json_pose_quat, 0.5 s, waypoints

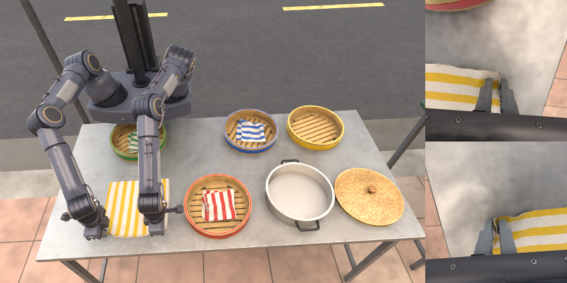R 636 -129 753, -3 0 -100, -100 0 3, 9. L 640 92 753, -3 0 -100, 100 0 -3, 10. Base. Camera 1112 280 1796, -65 3 -76, 7 100 -2
{"right": {"position": [0.636, -0.129, 0.753], "rotation": [0.012, 0.707, -0.707, -0.010], "gripper": 0.009}, "left": {"position": [0.640, 0.092, 0.753], "rotation": [0.011, -0.708, -0.706, 0.014], "gripper": 0.010}, "base": [0.000, 0.000, 0.000]}

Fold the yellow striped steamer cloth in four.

{"right": {"position": [0.630, -0.129, 0.750], "rotation": [0.013, 0.707, -0.707, -0.011], "gripper": 0.004}, "left": {"position": [0.635, 0.092, 0.750], "rotation": [0.012, -0.708, -0.706, 0.014], "gripper": 0.005}}
